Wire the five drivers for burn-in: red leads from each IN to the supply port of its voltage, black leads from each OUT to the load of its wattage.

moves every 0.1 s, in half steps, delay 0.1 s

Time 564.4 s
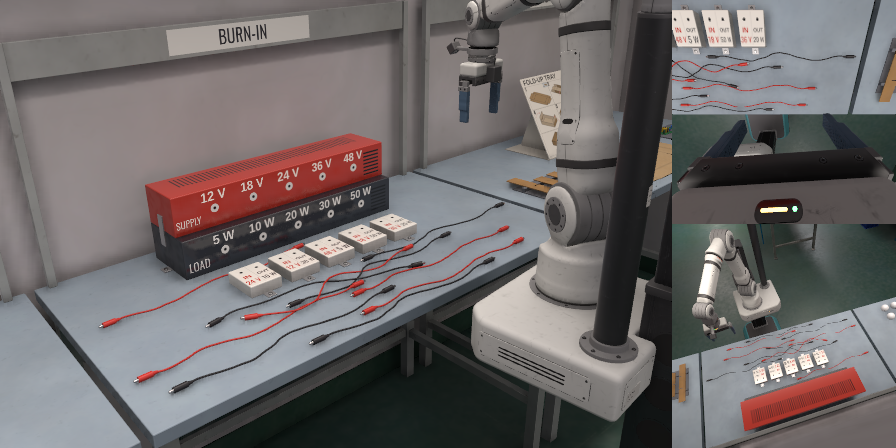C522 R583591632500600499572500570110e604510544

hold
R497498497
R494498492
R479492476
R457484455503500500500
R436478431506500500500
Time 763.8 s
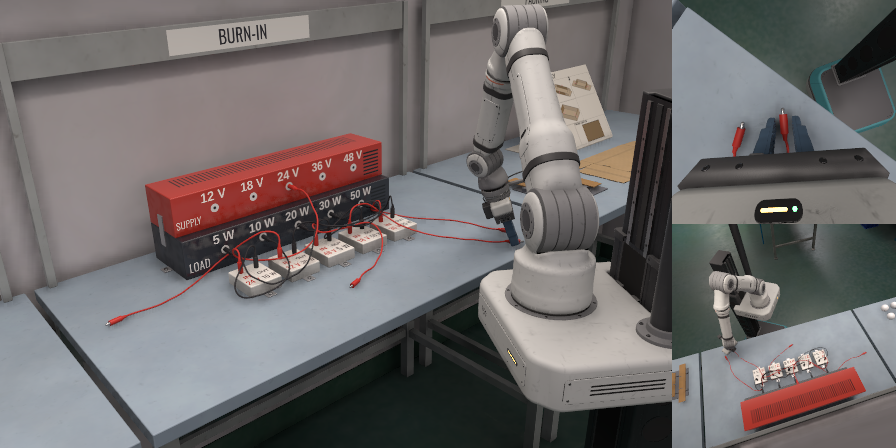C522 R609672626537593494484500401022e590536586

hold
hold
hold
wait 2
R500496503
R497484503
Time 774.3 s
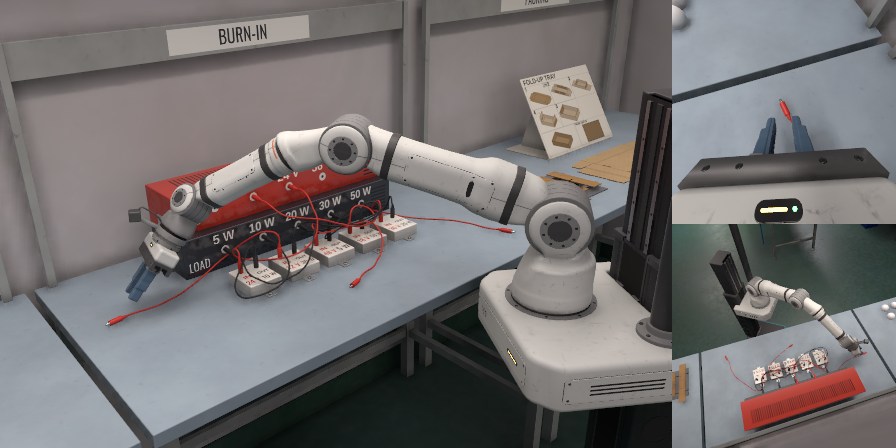C522 R386660549442576471455500589023e502580542

R468524490500494500500
R474522487
R477524487500498500500
R484524491
R491522495
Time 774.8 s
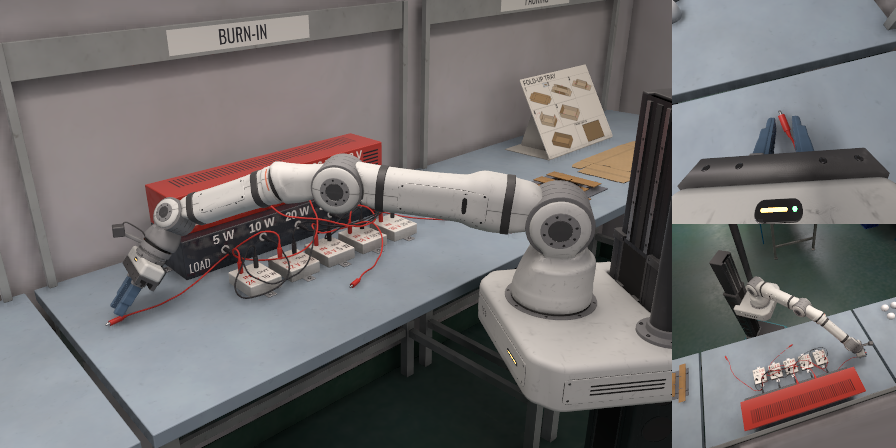C522 R378667546444577468451500587023e498600541

R494514497
R499512499
hold
hold
hold
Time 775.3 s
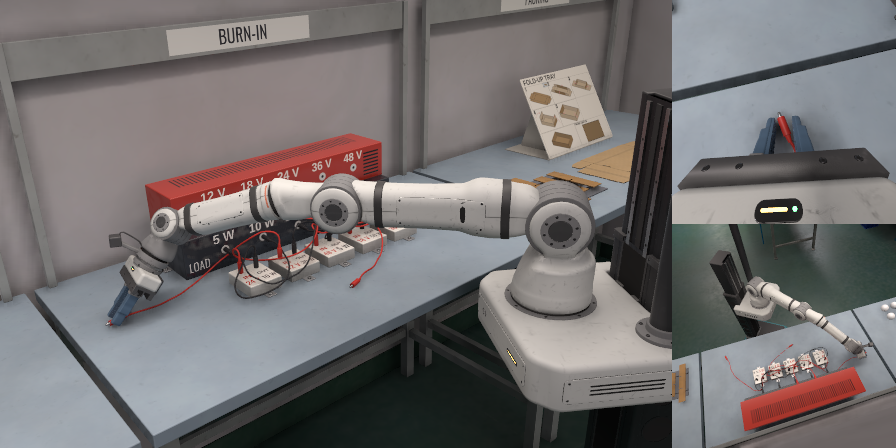C522 R376671545444577468451500587023e497607541

R500500500500500500491
hold
hold
R500500500500500500497
hold
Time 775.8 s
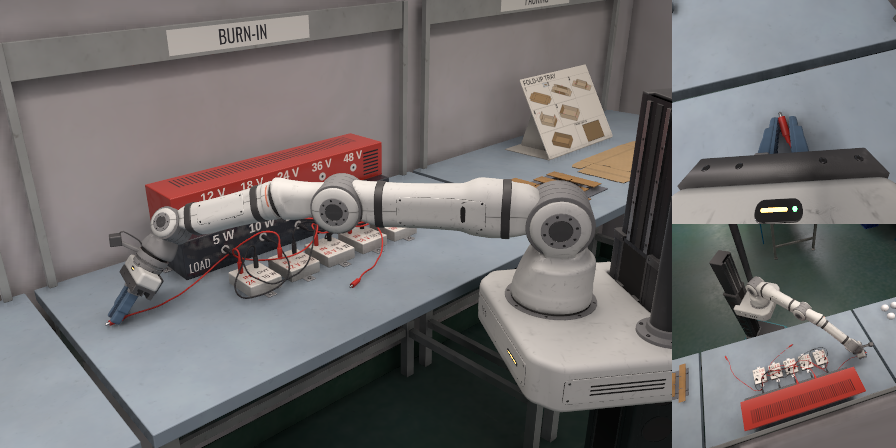C522 R376671545444577468451500587014e497607541

hold
R500502500500500500505
hold
hold
hold
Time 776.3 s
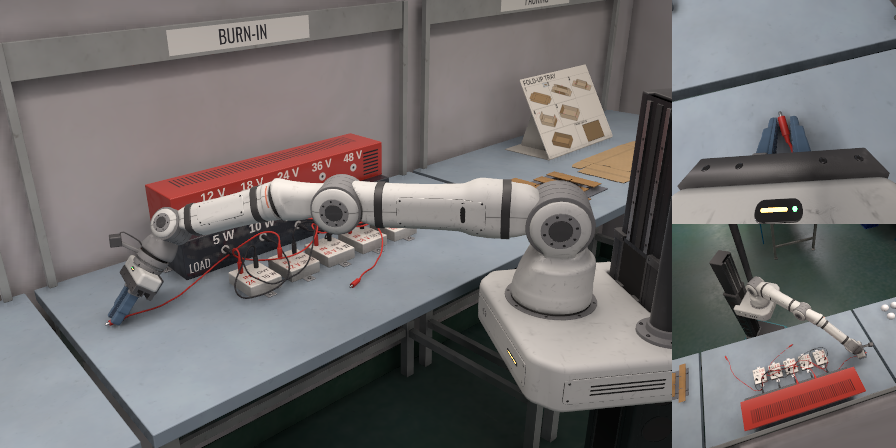C522 R376671545444577468451500587017e497608541

hold
R503500500
R503502500
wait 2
R500500500500500500483
hold
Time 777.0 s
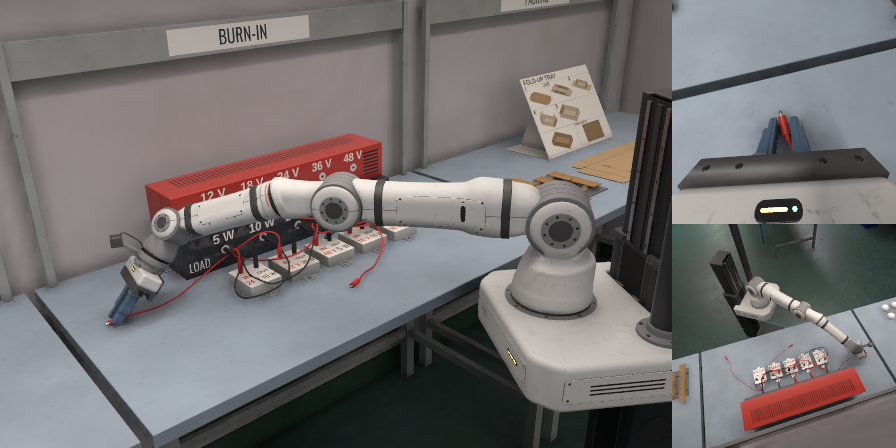C522 R377671545444577468451500587017e497606541

hold
hold
hold
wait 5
R501496499
R503488497
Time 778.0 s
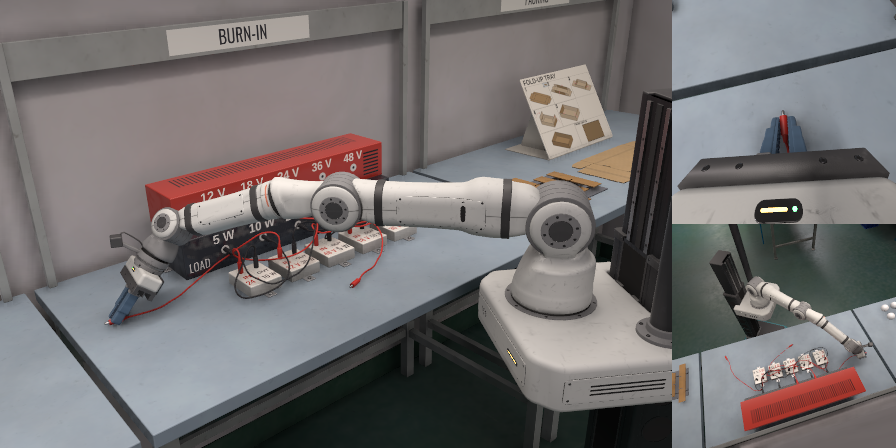C522 R377671545444577468451500587011e497607541

R507464493499502501500
R512440492496504502500
R527424503490512502500
R545420517486522503500
R561424534485534505500
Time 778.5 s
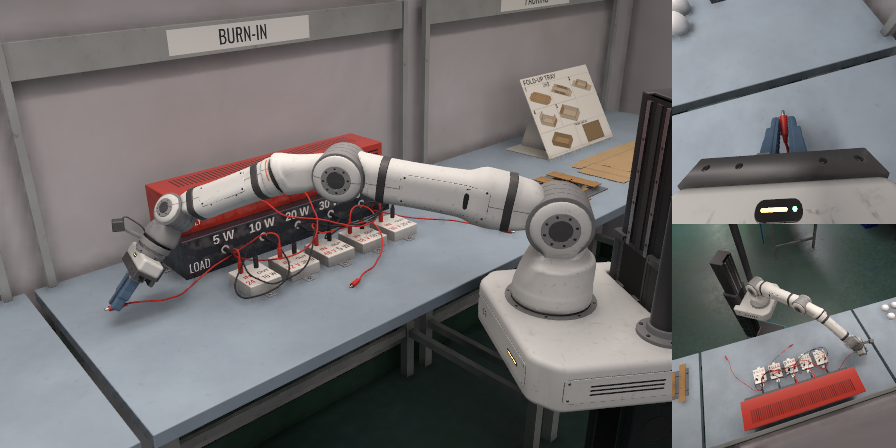C522 R380660544442575468455503589011e500588541

R576438551487542505500
R585454565490550505500
R588464570494556503500
R588470573500558500500
R586474575506560497500
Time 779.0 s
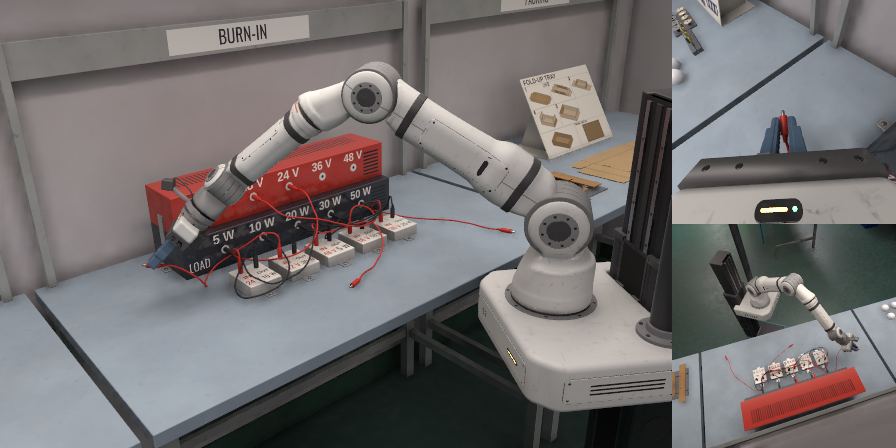C522 R400644558428568489495511599011e516552541

R575480561507550495500
R557488542505536494500
R540492534504528496500
R535490533504524496500
R539490531503524494500
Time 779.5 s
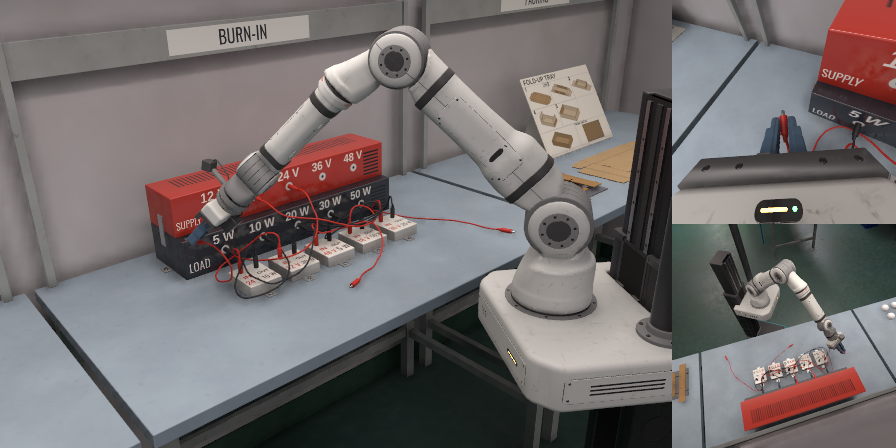C522 R418638573432570521536506593011e527539539

R549484551503536491500
R568480579501550487500
R559484601498554487500
R523496611498550490500
R490510597497536494500
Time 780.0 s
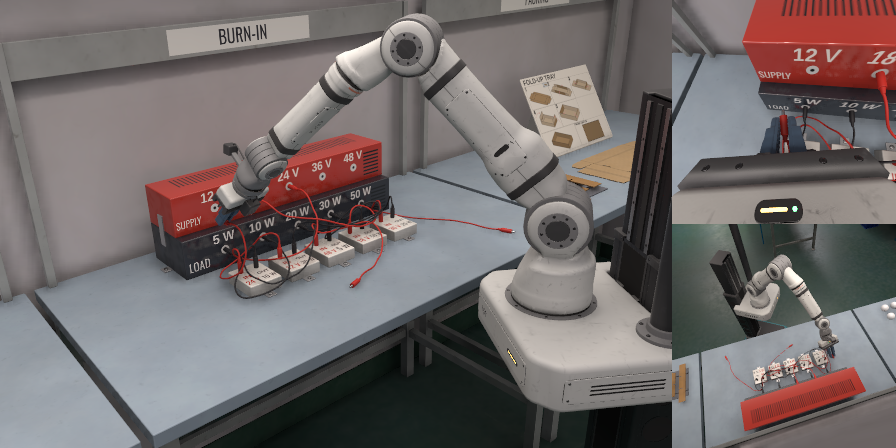C522 R432634591451575544568501574011e531535540

R473512568499516499500
R476506538
R485502516
R493500507
hold
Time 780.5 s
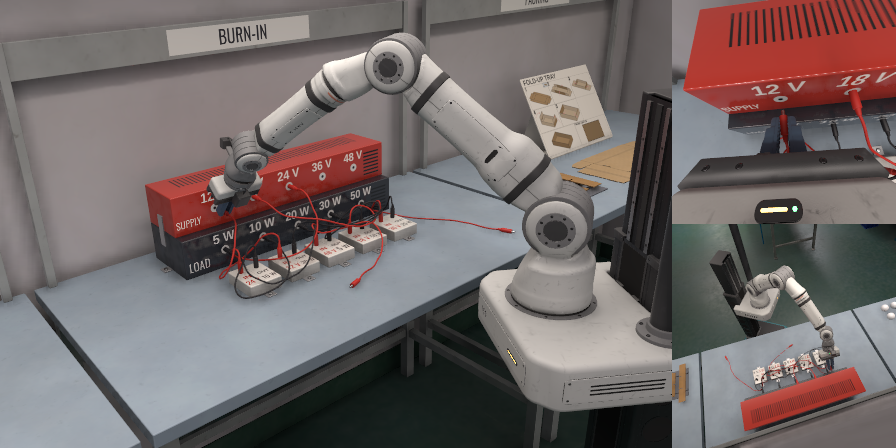C522 R428636607460577550579500562011e525543546

R499500501
hold
hold
hold
R495500506
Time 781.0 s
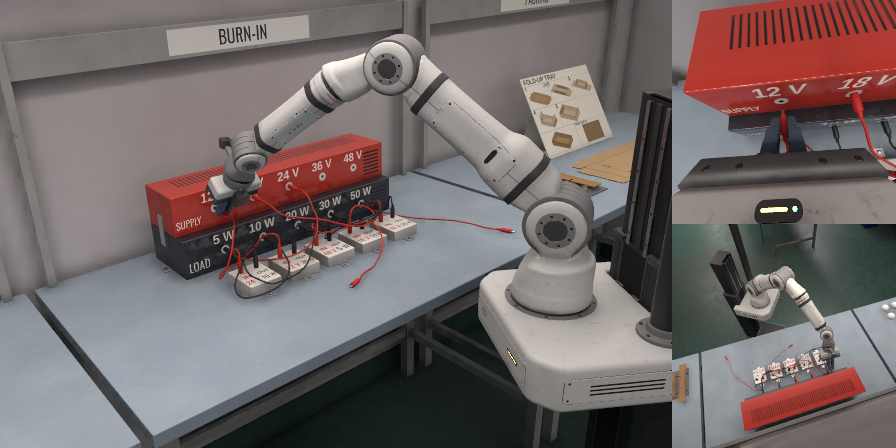C522 R428636607460577551579500562011e525543546

R488500510
R489500512
R492498509
R493498507
R493500507
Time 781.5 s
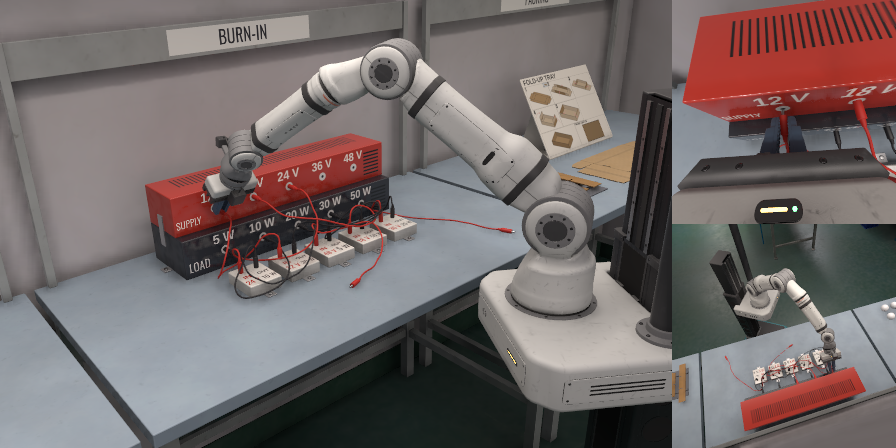C522 R425636610460577551579500562011e523545547

R490500510
R489502515
R488502516
R487502517
R485502519
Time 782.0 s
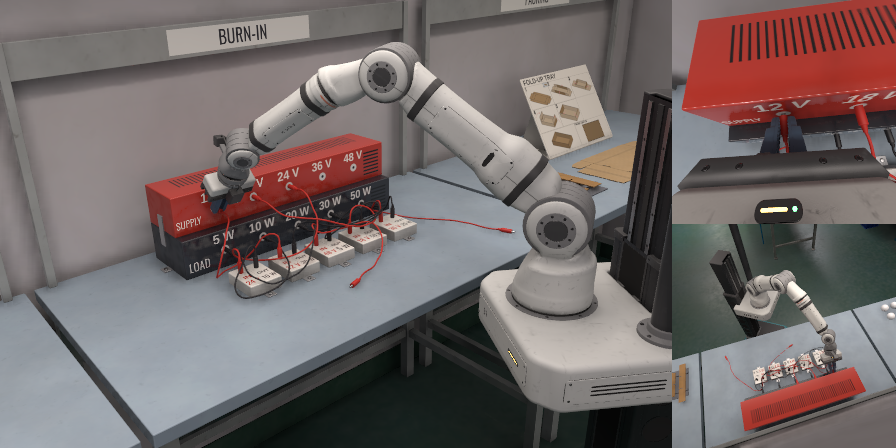C522 R424636611461577550579500562011e522547549

hold
R492502512
R493502507
R497502503
R500502500
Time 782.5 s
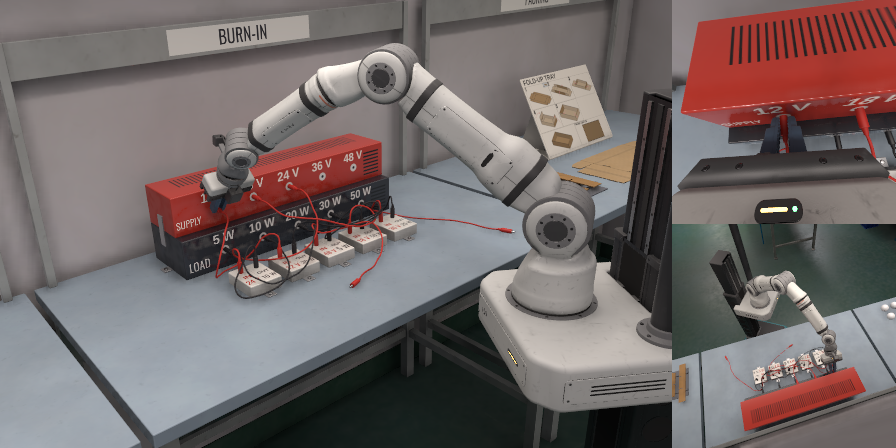C522 R424636612461577550579500562011e522548549

hold
hold
R501500499
R503500497
hold
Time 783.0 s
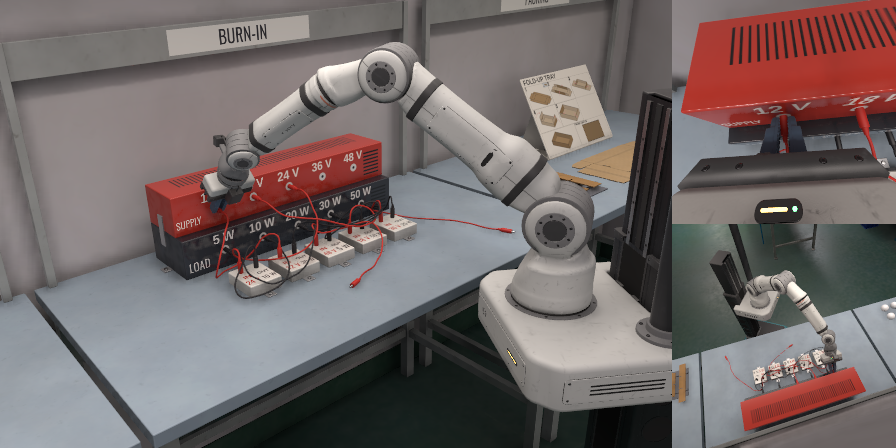C522 R424636612460576551579500562011e522547549

hold
hold
R500500500
R497500503500500500512
hold
R499500501
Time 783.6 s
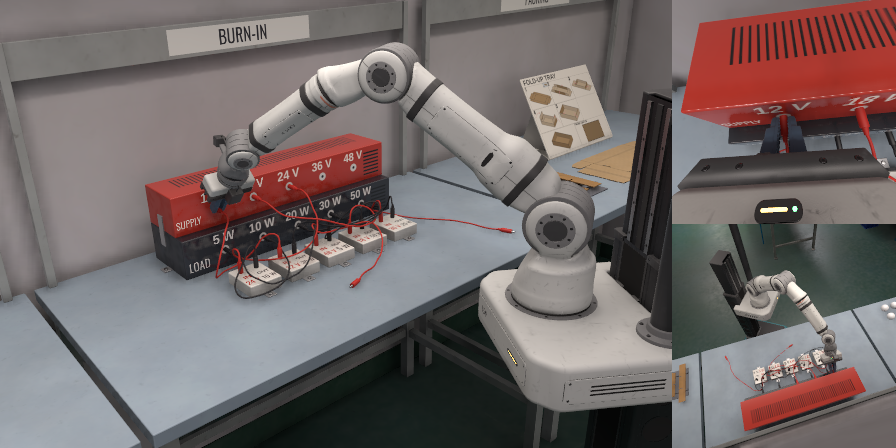C522 R424636612460576551579500562011e522547549

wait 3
R500500500
hold
hold
R501500499
R503500497500500500477
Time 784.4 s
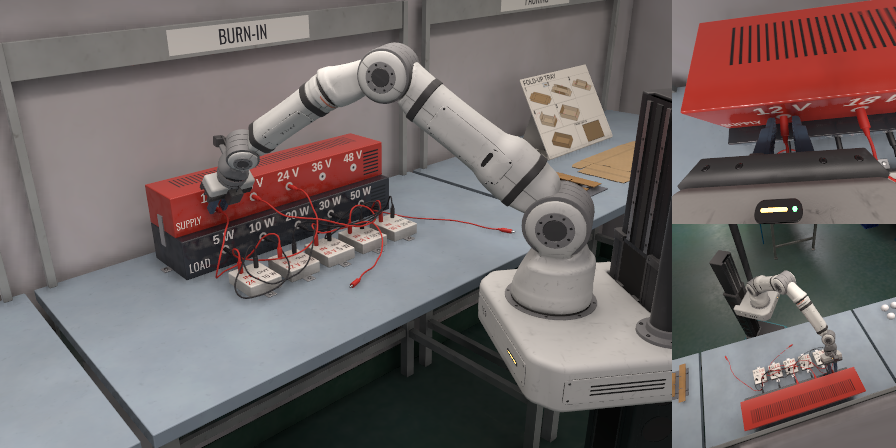C522 R424636612460576551579500562023e522547549

hold
hold
hold
hold
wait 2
R497500503
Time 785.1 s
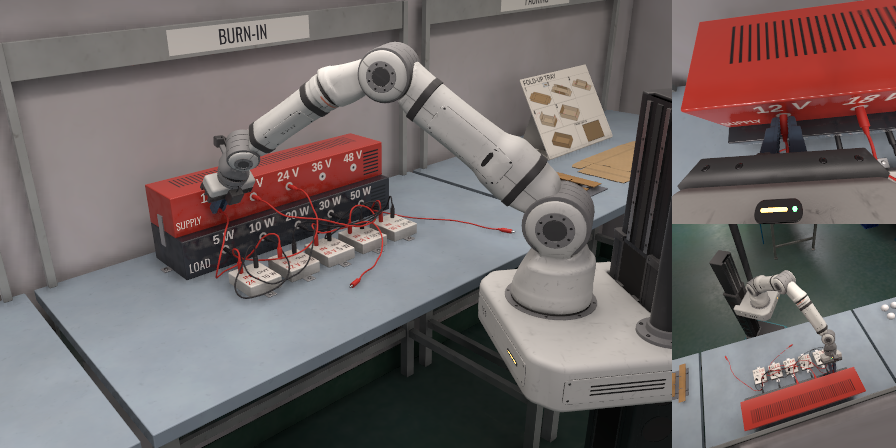C522 R424636611460576551579500562011e522547548

R495500506
R492500512
R489500515500500500500
R488500516
R489500515
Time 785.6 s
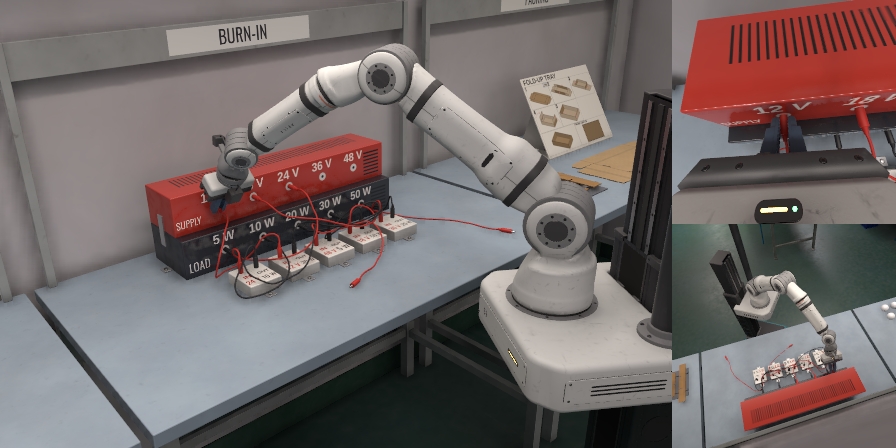C522 R424636611461578550579500562011e522548549

R493500510
R496500504503500503512
R497500503
hold
hold
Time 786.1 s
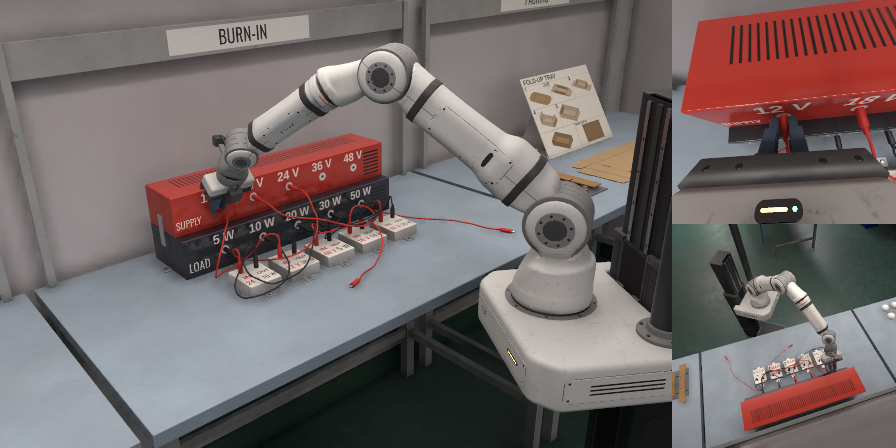C522 R424636612461577550579500562019e522548549

hold
hold
R503494497
R508486491
R520464478
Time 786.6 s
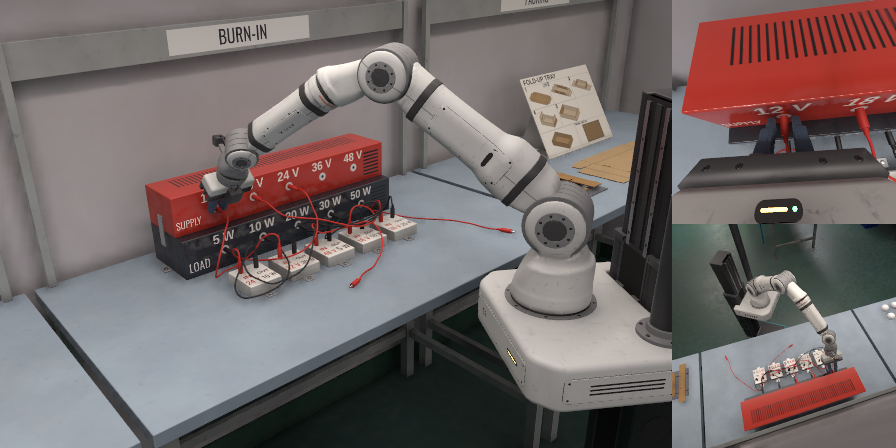C522 R424635611460577550579500562023e522547549

R533446465503498500500
R555438453511480497500
R574444449519462491500
R592464457524450486500
R598488465523444484500
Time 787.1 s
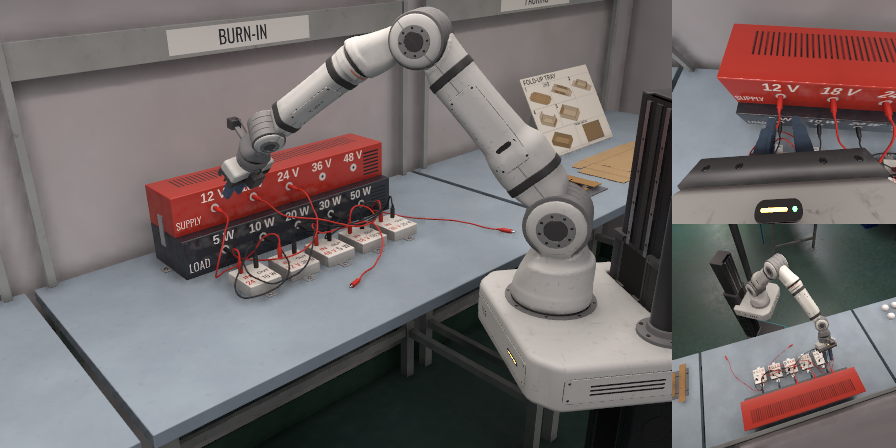C522 R438622600453573550565490575023e536532541

R599510472519442482500
R600522478518442481500
R601532482515438481500
R605538480511434480500
R611542480508432477500
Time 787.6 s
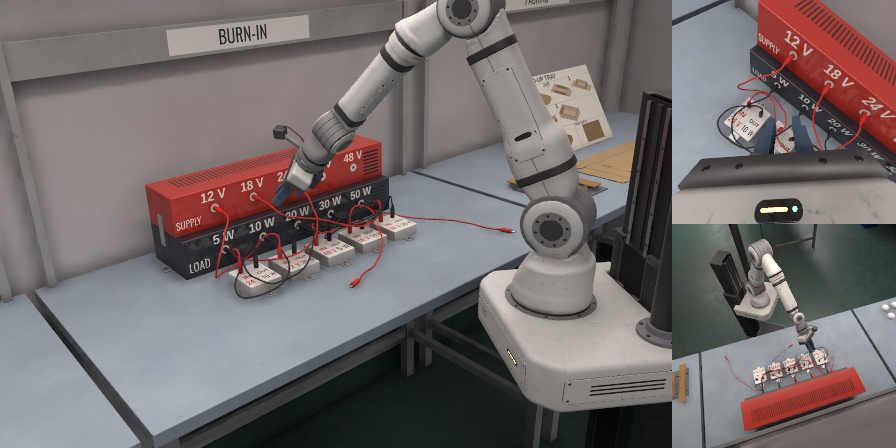C522 R465625593442575532511469594023e556519539

R618544478502430474500
R621548478496428472500
R621552478493428469500
R612566479489432468500
R598580479483436465500
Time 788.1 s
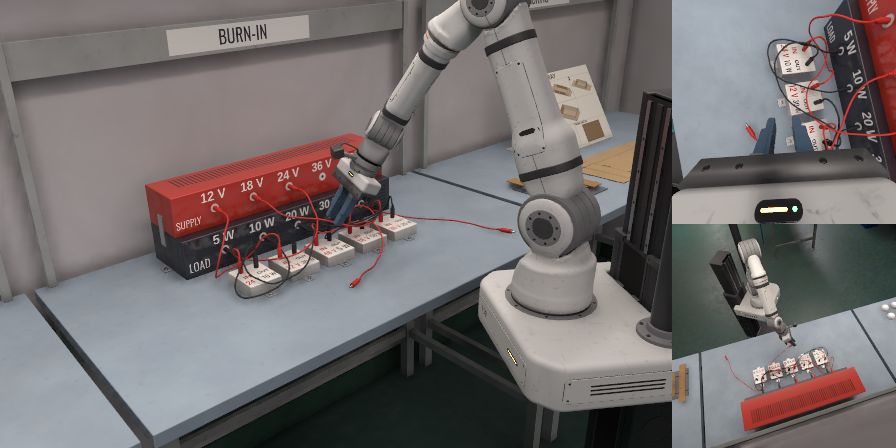C522 R497638586453588494444475579023e567516544

R564588483482444467500
R531584490483454474500
R510558495490472485500
R501528499
R500510497
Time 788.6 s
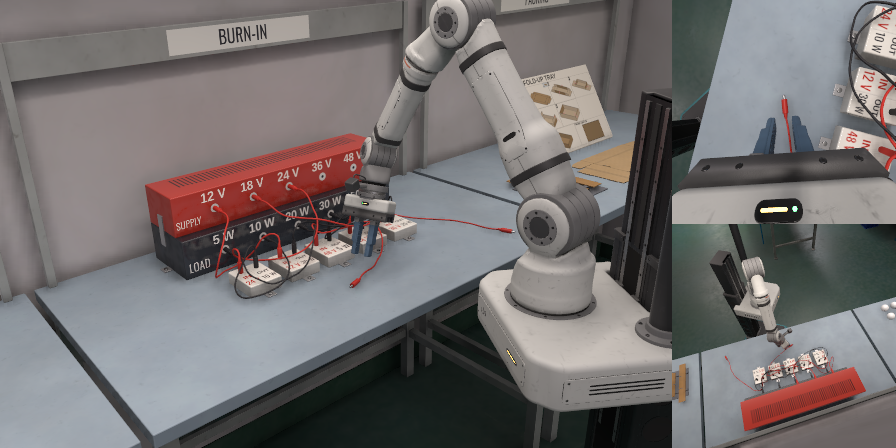C522 R509657583481593468414500551023e557526560

R499506499
hold
hold
hold
R491520492
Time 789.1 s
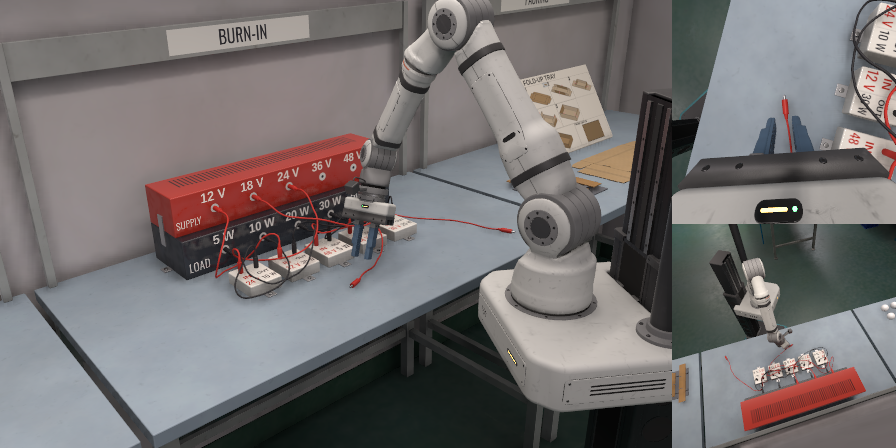C522 R509658583480593468414500551023e556527561

R484540482
R482548478
R485544481500498500500
R491536486
R495528493
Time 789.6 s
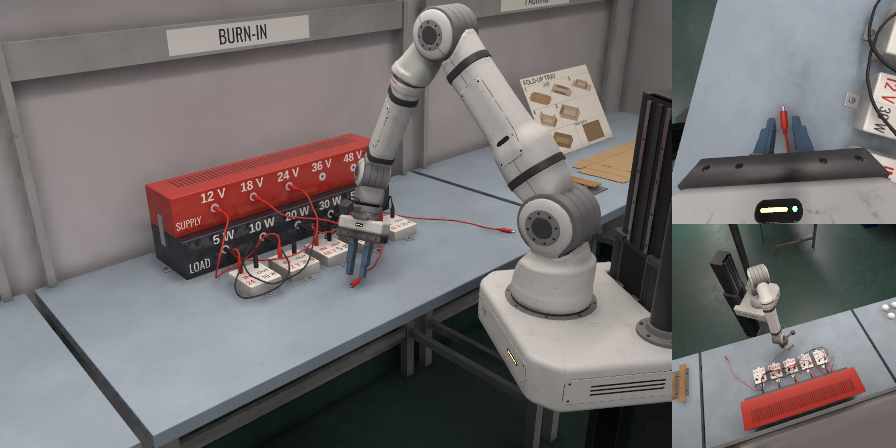C522 R505668578481593468414500551023e549532564

R500520497
R500514500
hold
hold
R500504500500500500477
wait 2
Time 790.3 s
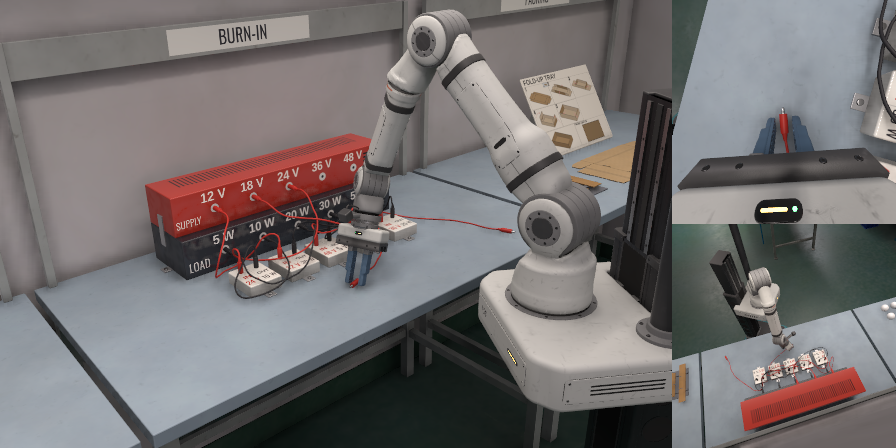C522 R505672578481593467414500551023e547535565

hold
hold
hold
hold
hold
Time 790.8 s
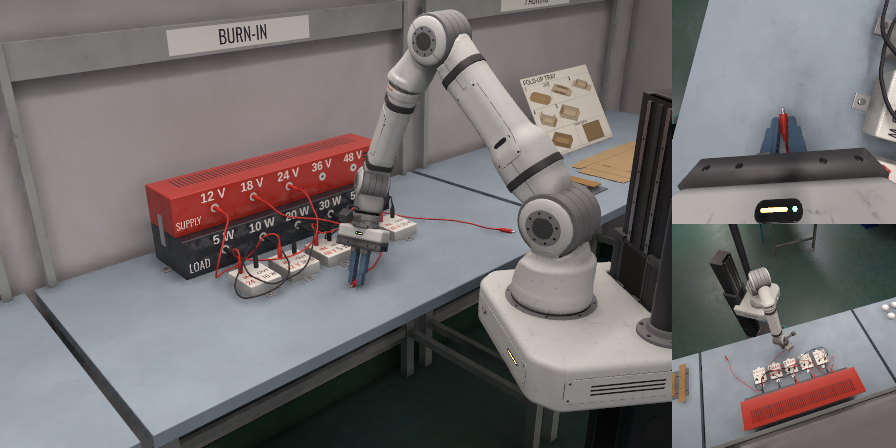C522 R505672578481593467414500551011e547535565

R496496502
R496484504501502501500
R502452510503508500500
R508420518506516500500
R510396534510530501500
R513388550510546501500
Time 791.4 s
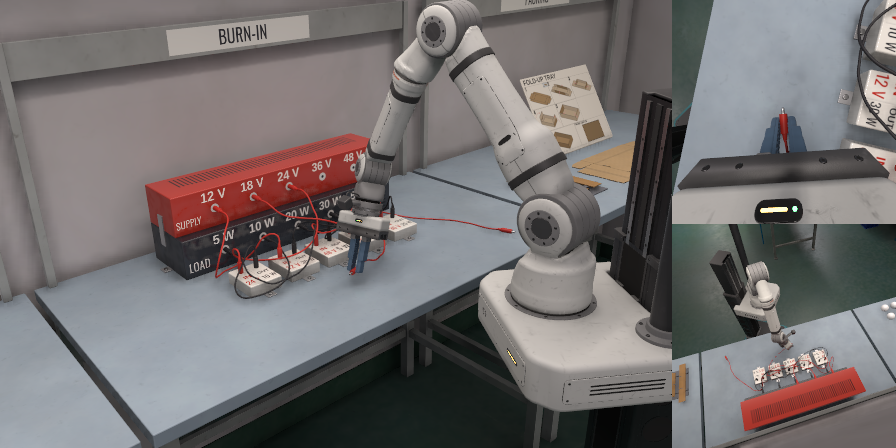C522 R505662580479593471417498556011e553529560

R520402573508558500500
R523426593506566497500
R525454605501570496500
R528472611498572493500
R530484612497572494500
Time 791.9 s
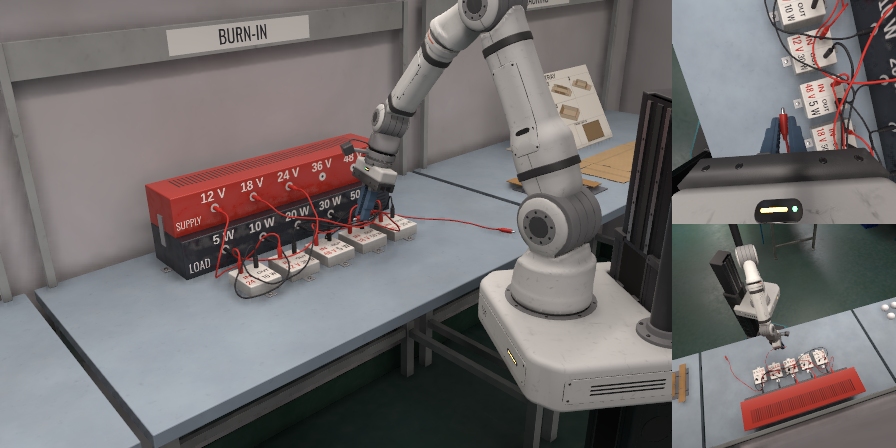C522 R511639601470595492459495591011e568519552

R528490611497570494500
R528492614497570497500
R530492615499572499500
R531492619499572501500
R529490622502570504500
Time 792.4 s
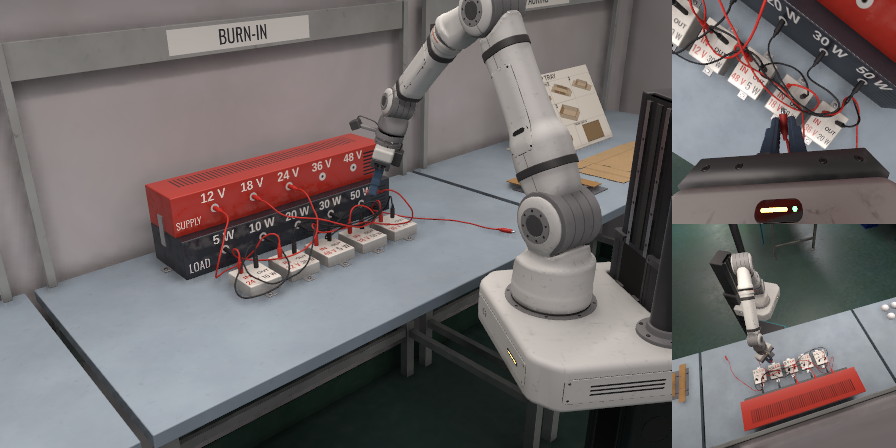C522 R519635632474596508525499597011e570523562

R519490627505566507500
R502492624506560508500
R474504610505544507500
R452516590506528505500
R454518561
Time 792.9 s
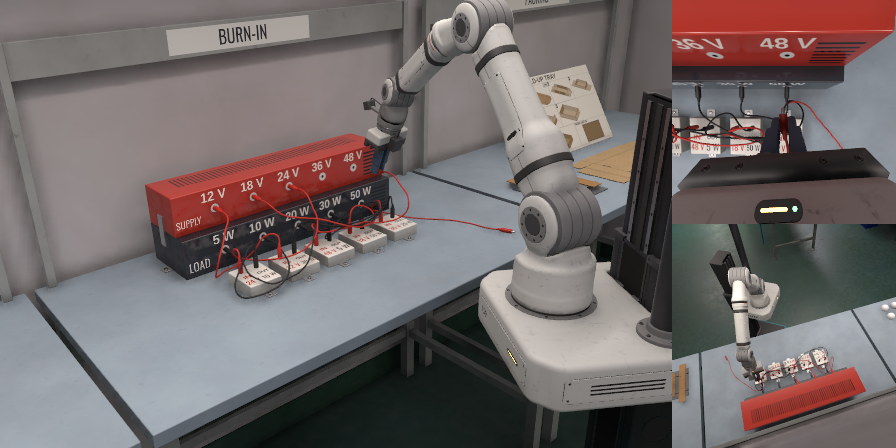C522 R522633665478595524573500568011e568533577

R467512535
R482506516501500501500
R492504506
R494500503
R497500503
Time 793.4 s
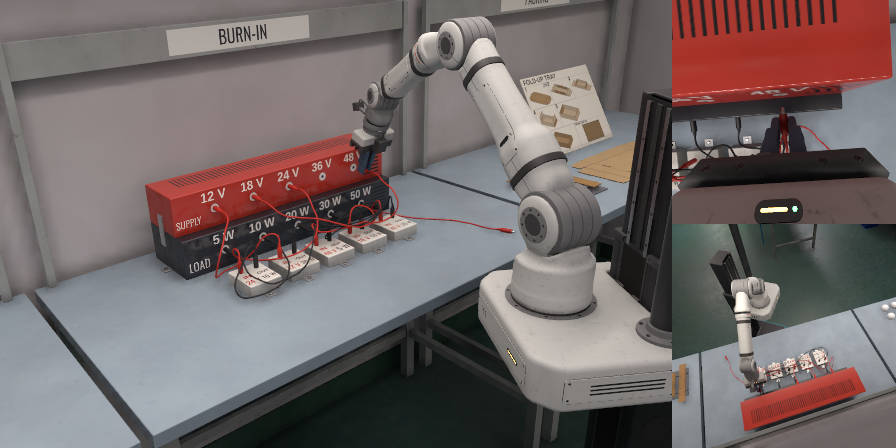C522 R514636675478594527577500563011e563540583

R499502501
hold
hold
R495502506
R490502510
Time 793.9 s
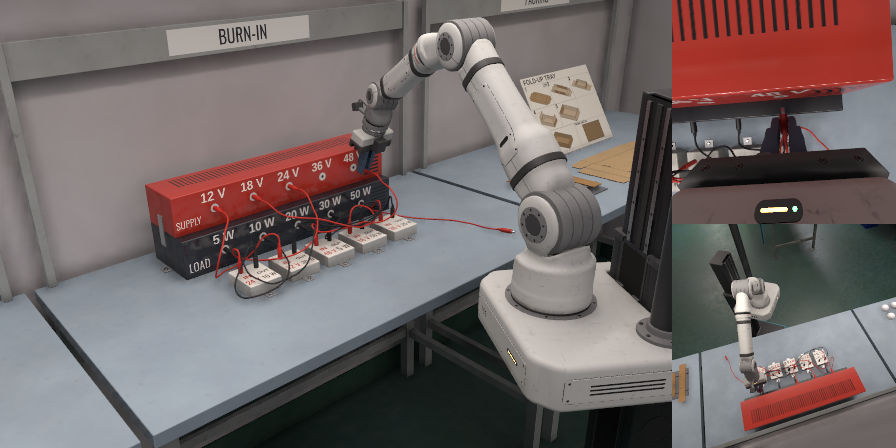C522 R514637675478594527577500563011e563541584

R489502509
R492500509
R493500507
R493500510
R490500510
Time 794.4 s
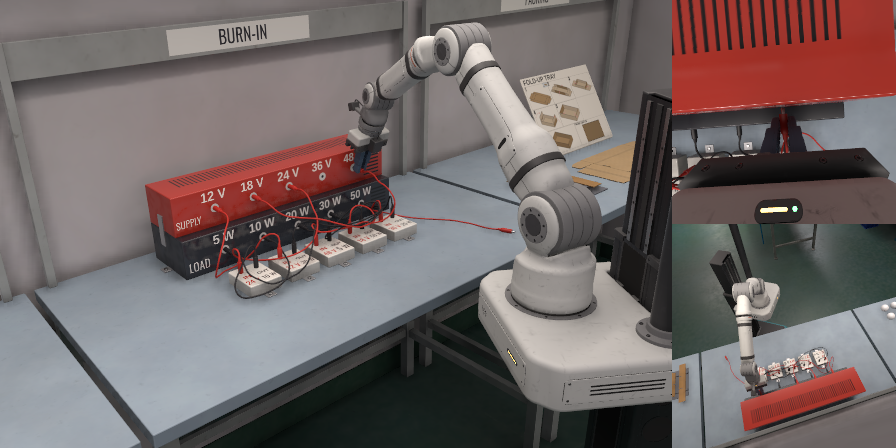C522 R511637678478594527577500563011e561543585

R489500512
R486502515
R486502515
R488502516
R489502512
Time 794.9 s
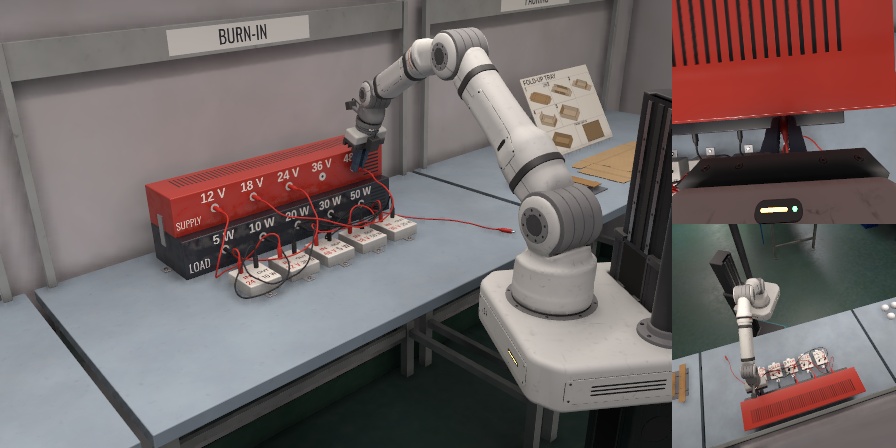C522 R510637680478594526577500563011e560546587

R493502507
R496502504
R499502501
R501502499
hold
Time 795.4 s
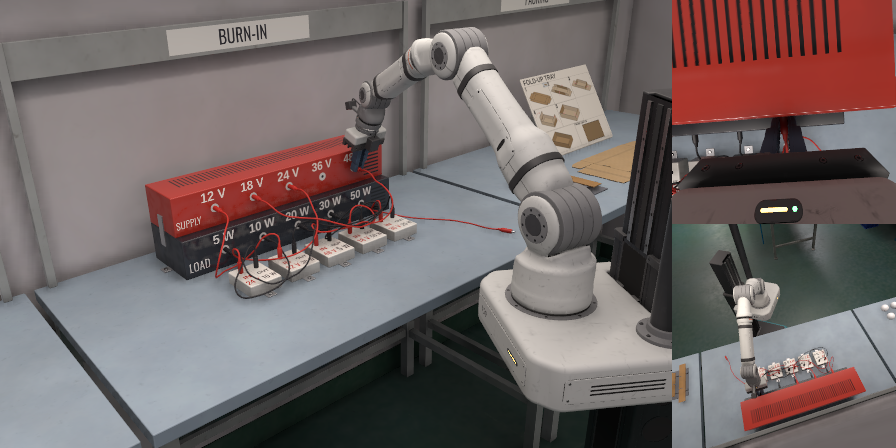C522 R510637680478594527577500563011e560546587

hold
R500502500
R497502503499500499512
hold
R499502501500500500500
hold
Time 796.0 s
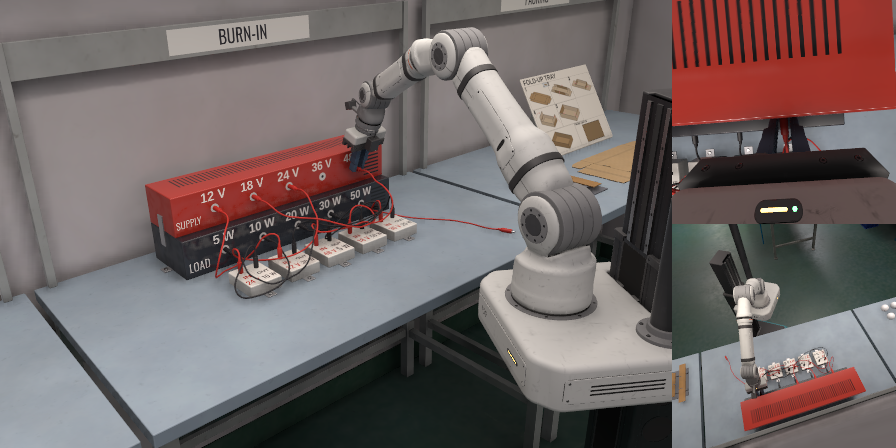C522 R509637680478594527577500563021e560546587

hold
hold
hold
hold
R503492497
R507478493
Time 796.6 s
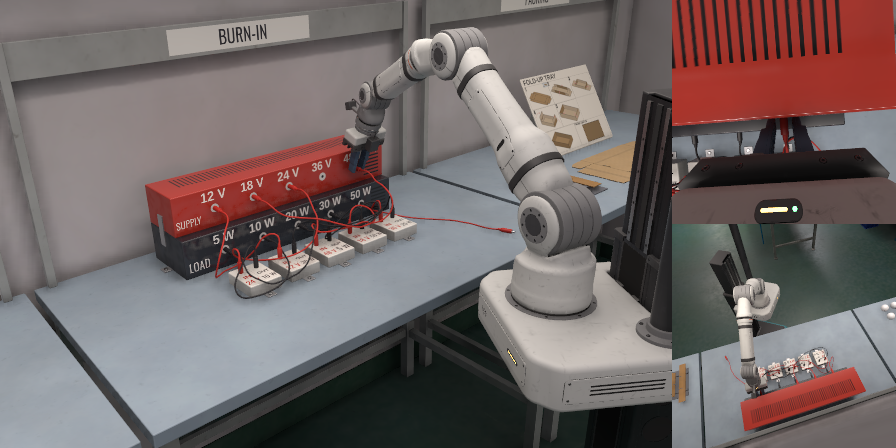C522 R510637680478594527577500563023e560546587

R518448481500504500500
R533422470499510501500
R559422460493532505500
R585440456486556506500
R593470461482566505500
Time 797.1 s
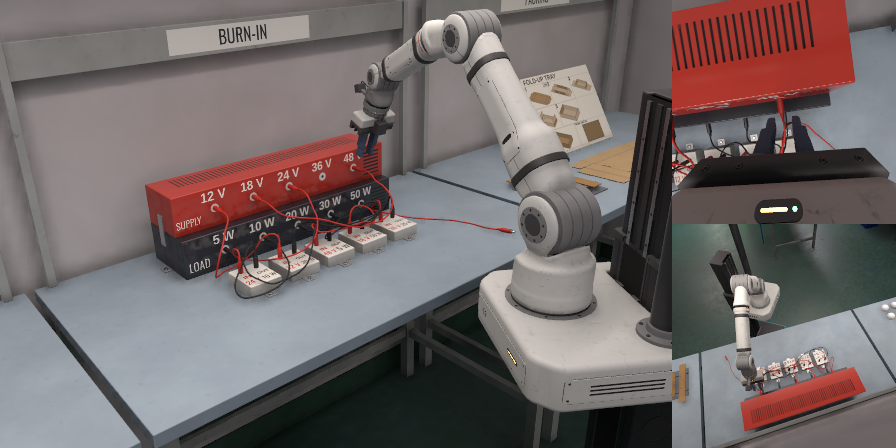C522 R517623674480594528584502554023e566535578

R594496467482570502500
R588516473483570501500
R584524477483570501500
R580524479484570499500
R578526480487570499500
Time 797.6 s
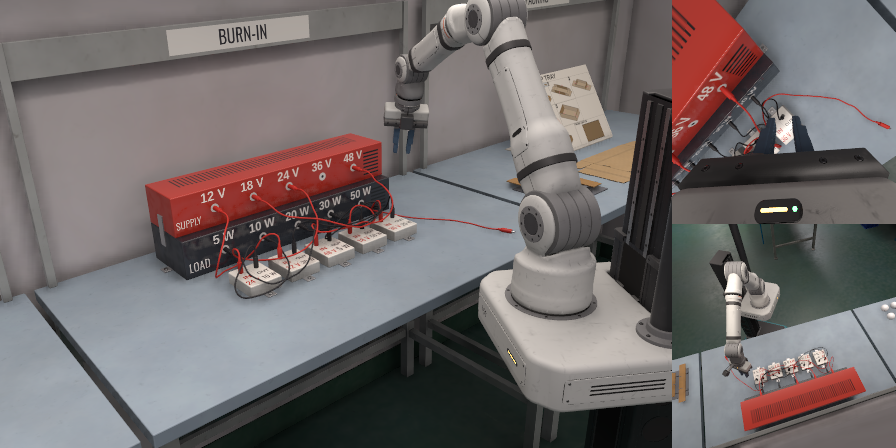C522 R542621665493597522599509491023e575527572

R574524479489570498500
R574524479490570496500
R574524482493572496500
R576524480494572495500
R576524480495570493500
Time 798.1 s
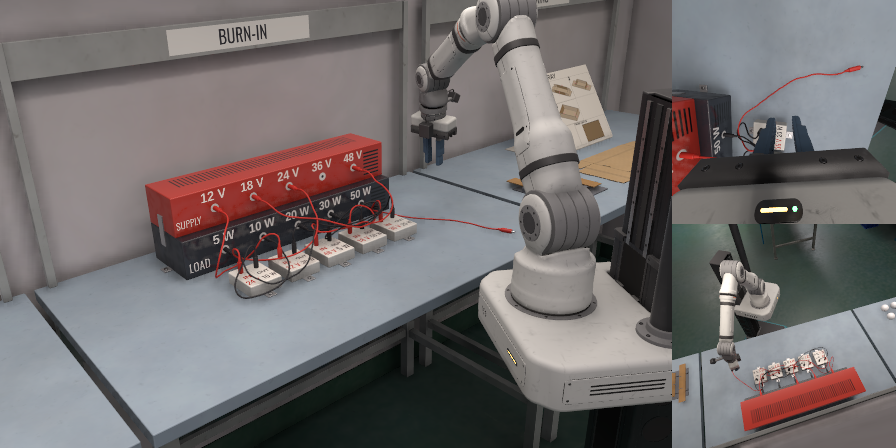C522 R563628659507599512572504430023e580526572

R573524480497570492500
R574526479498570490500
R577528479500570489500
R578530480499570486500
R577538479499570486500
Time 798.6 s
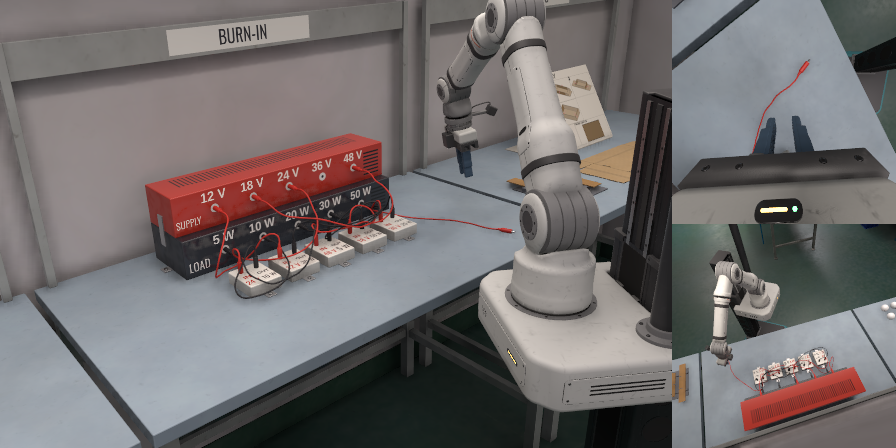C522 R583635653519598501513498401023e585528575

R576556477499570483500
R571568479498566482500
R549574485497552483500
R525568491495534487500
R508546494497518492500
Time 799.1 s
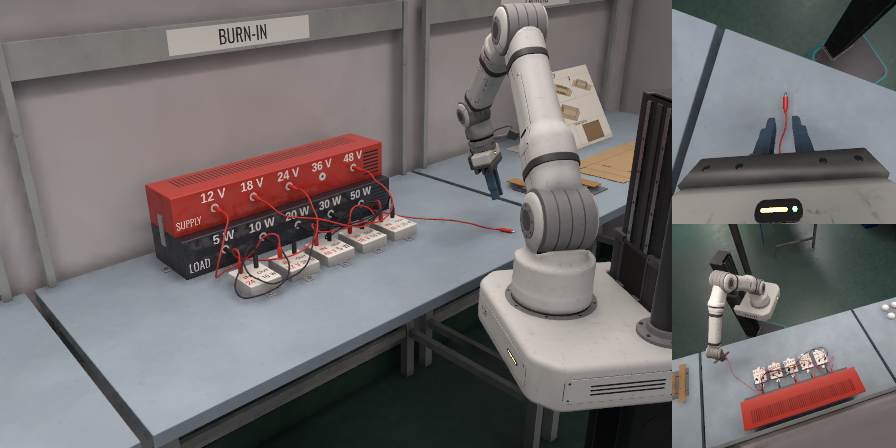C522 R602651648530594484453499412023e590536586

R501520499
R500506500
R500504500
hold
R500500500
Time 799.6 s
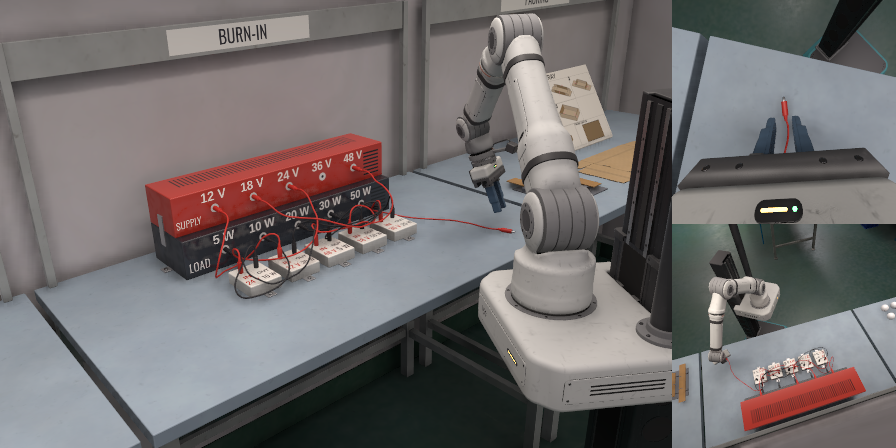C522 R603658647532593480446500416023e589540590

hold
hold
R508520494500498500500
R518540487
R522548485500498500500
R518544487
